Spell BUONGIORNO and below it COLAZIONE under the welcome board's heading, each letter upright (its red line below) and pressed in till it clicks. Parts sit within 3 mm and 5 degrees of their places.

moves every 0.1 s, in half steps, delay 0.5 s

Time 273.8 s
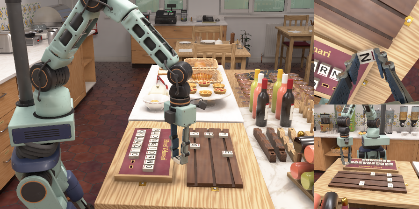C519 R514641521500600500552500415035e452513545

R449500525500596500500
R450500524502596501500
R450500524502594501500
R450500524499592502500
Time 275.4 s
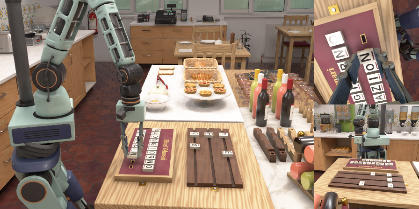C519 R475647540500600500400500508035e439501567

R502504501
R502508501
R500512500501502498500
R500516500
R500516500
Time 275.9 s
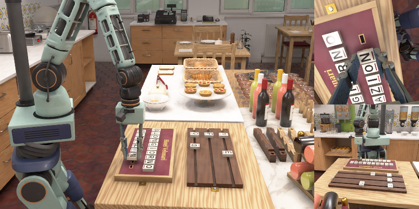C519 R474648540499600500400499508035e440502567

R500518500
R500520500
R500526500
R500530500
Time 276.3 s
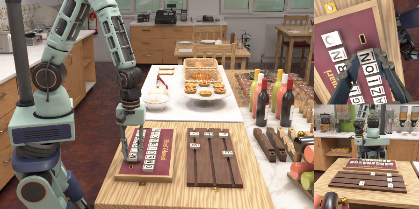C519 R474650540500600500400500508035e442503566

hold
R500526500
R500514500
R500500500
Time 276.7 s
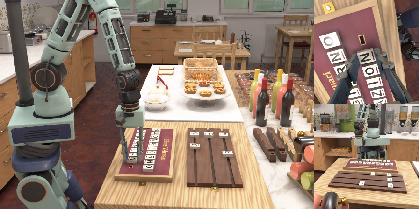C519 R474651540501600501400501508035e443503565

R500498500
R500496500
hold
hold
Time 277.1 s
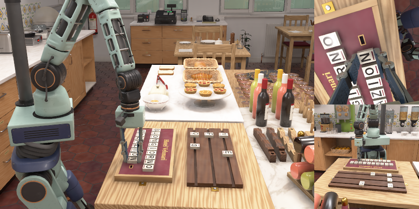C519 R474652540501600500400500508035e443504565

R500500500
hold
hold
hold
R500500500500500500512
